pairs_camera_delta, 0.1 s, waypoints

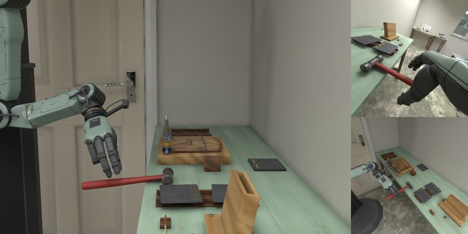R -174 146 1274, 32 95 -1, 0 -1 -100, 99, tips 20 -2 149, 31 115 150, 8 118 150, -14 48 80. Base. Camera 1210, 0 -99 -16

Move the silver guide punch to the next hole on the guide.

position x=+15 y=-8 z=+13 rotation rx=+0.4 ry=-3.9 rz=+1.0 grip=-11 thumb thumb_x=+0 thumb_y=+7 thumb_z=+0 index index_x=+0 index_y=-6 index_z=+0 middle middle_x=+0 middle_y=-7 middle_z=+0 ring ring_x=+0 ring_y=+0 ring_z=-1 | base forward=+0 left=+0 turn_left=+0.0
